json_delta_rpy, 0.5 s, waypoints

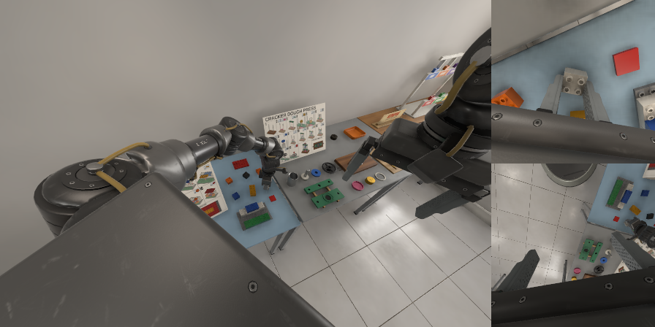R 383 -51 550, 0 0 -100, 0 100 0, 110. L 573 270 22, 0 0 -100, -90 -43 0, 30. Base. Camera 110 48 807, 50 40 -77, 62 -78 0

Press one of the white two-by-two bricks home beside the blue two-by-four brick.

{"right": {"position": {"x": 0.4, "y": 0.4, "z": 0.1}}, "left": {"position": {"x": -55.0, "y": 1.2, "z": 56.3}, "rotation": {"roll": 0.0, "pitch": -0.1, "yaw": 10.9}, "grip": 0.15}, "base": {"forward": 0.0, "left": 0.1, "turn_left": 0.0}}
